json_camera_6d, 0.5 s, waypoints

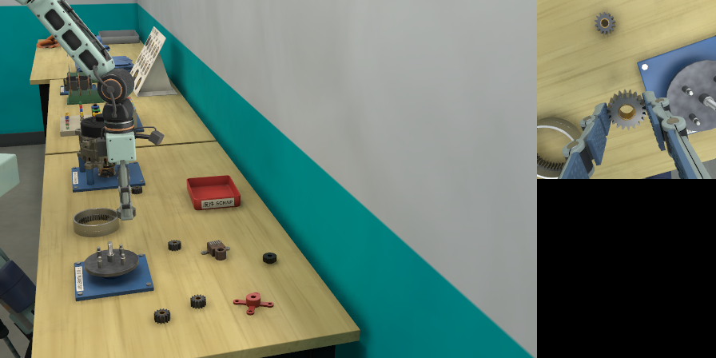R -327 63 1507, 0 94 35, 22 34 -91, 42. Base. Camera 1486, 1 -94 -35
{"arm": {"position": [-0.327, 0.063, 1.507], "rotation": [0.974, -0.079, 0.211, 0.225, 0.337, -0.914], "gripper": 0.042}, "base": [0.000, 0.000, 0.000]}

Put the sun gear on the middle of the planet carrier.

{"arm": {"position": [-0.345, 0.102, 1.399], "rotation": [0.982, -0.057, 0.178, 0.187, 0.333, -0.924], "gripper": 0.030}, "base": [0.000, 0.000, 0.000]}
